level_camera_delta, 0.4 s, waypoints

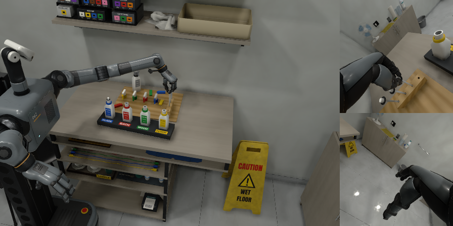R -367 841 647, 0 100 0, 99 0 -16, 96, tips 17 -13 122, 29 106 123, 6 107 125, -18 107 121. L 37 1042 1600, 1 100 0, -90 1 43, 2, tips 18 -35 124, 24 -54 124, 6 -53 125, -13 -40 60. Base. Camera 2051, 2 61 79, 100 -4 0

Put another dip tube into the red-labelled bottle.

R499500499 L481428468501500501498t501489496i500504499m500506497r500500499 B500500500
